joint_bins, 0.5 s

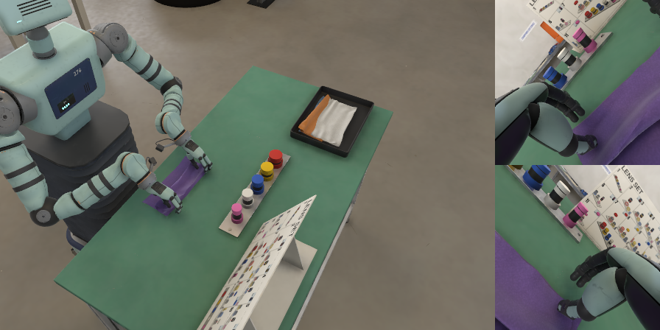R joints 34 23 -45 108 24 -99 91, 501 -78 20, 22 -1 -98, 97 -5 22, 30, tips 13 18 104, 18 61 105, 4 61 105. L joints 29 29 -41 114 25 -92 81, 488 112 19, 22 -1 -98, -98 4 -22, 30, tips 13 -18 104, 18 -61 105, 4 -61 105. Torso joints 256. Base. Camera 1078 -609 1103, -31 57 -76, 88 48 0

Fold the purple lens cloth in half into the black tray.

127 128 126 125 125 133 128 99 128 128 128 128 128 128 128 128 128 128 128 127 126 127 130 128 98 128 128 128 128 128 128 128 128 128 128 128 128 128
